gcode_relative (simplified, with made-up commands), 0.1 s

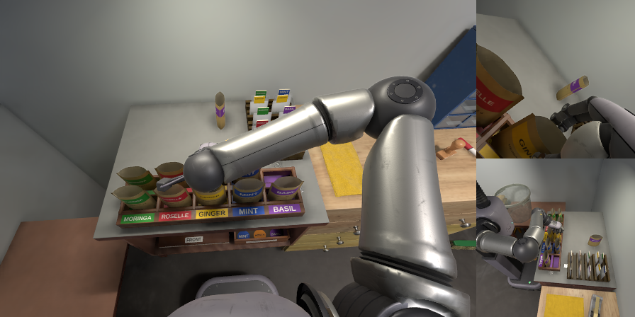R 409 48 108, 6 0 -100, 100 -1 6, 28, tips 13 17 104, 20 57 105, 5 58 105, -8 35 51. Base. Head -4 57. Camera 121 -6 589, 54 -4 -84, -7 -100 0

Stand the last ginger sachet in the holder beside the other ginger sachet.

G91 G1 X0.0 Y0.0 Z0.0 A0.0 B0.0 C0.0 S25.5
M100 (thumb) 1.0 -3.0 0.0
M100 (index) 1.0 1.0 0.0
